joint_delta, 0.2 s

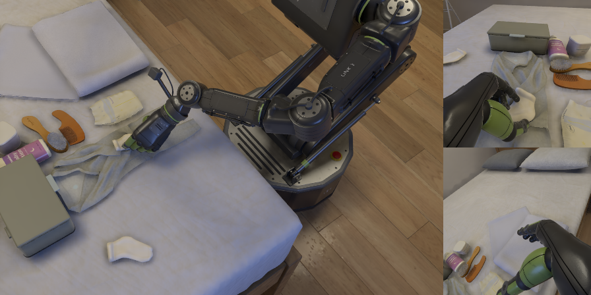R joints 84 68 -63 136 50 -102 148, 468 -286 297, 68 32 -66, 30 -94 -15, 96, tips 15 -12 123, 21 106 124, 4 106 125, -13 107 122, -28 104 102. L joints 72 13 -94 74 -154 52 -56, 634 -43 30, 26 -53 -81, -90 -44 0, 20, tips 15 -22 124, 15 -72 125, 6 -43 73, -10 -40 65, -21 -39 59. Torso joints 209. Camera 912 620 1015, -38 -42 -82, -80 59 7

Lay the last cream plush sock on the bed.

L522515508516527514485504t500502500i500498500m500499501r500500502l500499501
